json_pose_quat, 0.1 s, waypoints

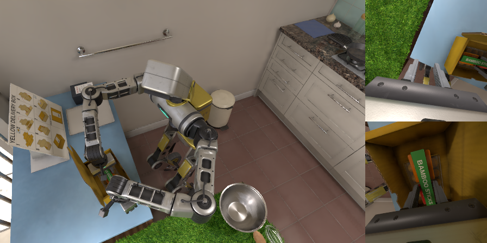R 458 -11 64, 0 0 -100, 100 0 0, 35. L 446 216 157, -1 0 -100, 2 -100 0, 38. Base. Camera 438 530 1057, -38 -46 -80, -80 61 3
{"right": {"position": [0.458, -0.011, 0.064], "rotation": [0.001, -0.706, -0.708, 0.001], "gripper": 0.035}, "left": {"position": [0.446, 0.216, 0.157], "rotation": [0.001, 1.000, 0.009, -0.003], "gripper": 0.038}, "base": [0.000, 0.000, 0.000]}

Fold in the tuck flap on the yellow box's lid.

{"right": {"position": [0.458, -0.028, 0.123], "rotation": [0.001, -0.706, -0.709, 0.000]}, "left": {"position": [0.453, 0.194, 0.219], "rotation": [0.001, 1.000, 0.008, 0.003]}}
